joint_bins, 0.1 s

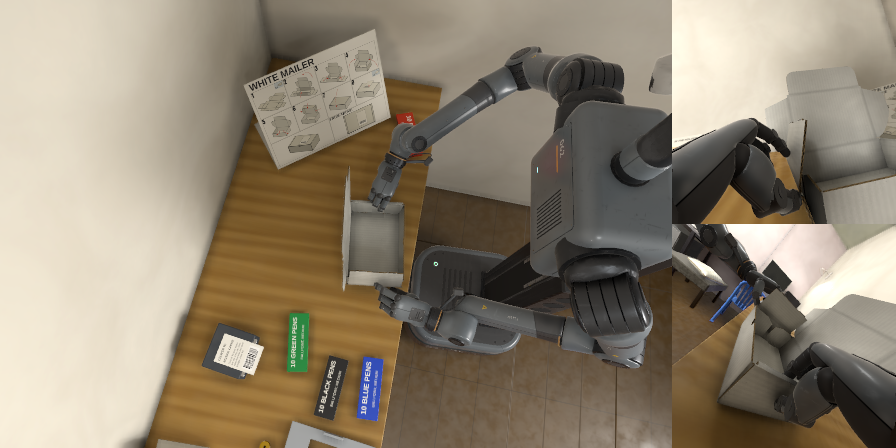R joints 5 48 -41 106 88 -32 -66, 439 -106 51, 19 31 -93, 25 90 35, 0, tips 15 37 122, 24 54 124, 6 47 64, -14 43 57. L joints -39 9 -21 102 -9 20 35, 393 155 84, 63 -46 -62, -76 -20 -62, 30, tips 16 -15 123, 26 -78 126, 6 -44 75, -13 -40 67. Torso joints 802. Base. Camera 486 406 1309, 6 -33 -94, -99 -15 -1

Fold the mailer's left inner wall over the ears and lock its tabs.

127 128 129 128 130 127 126 0 128 128 128 128 128 128 128 128 128 128 128 128 136 146 120 129 126 125 135 79 128 128 128 128 128 128 128 128 128 128 128 128 128 128 128 128
